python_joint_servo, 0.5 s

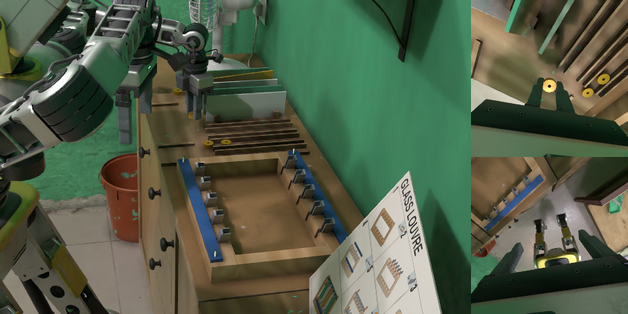R joints 125 21 -83 111 128 -95 94, 278 -24 326, 0 0 -100, 0 -100 0, 110. L joints 103 110 -110 104 -96 83 40, 252 554 62, 0 0 -100, 71 -71 0, 24. Torso joints 377. Base. Camera 638 -1161 941, -13 86 -50, 98 18 5
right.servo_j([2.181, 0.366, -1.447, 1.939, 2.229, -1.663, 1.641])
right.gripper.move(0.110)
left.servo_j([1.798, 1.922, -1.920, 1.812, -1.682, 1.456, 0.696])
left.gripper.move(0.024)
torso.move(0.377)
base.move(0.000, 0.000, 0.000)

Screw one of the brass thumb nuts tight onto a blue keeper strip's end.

left.servo_j([1.780, 1.853, -1.874, 2.166, -1.677, 1.519, 1.682])
left.gripper.move(0.000)
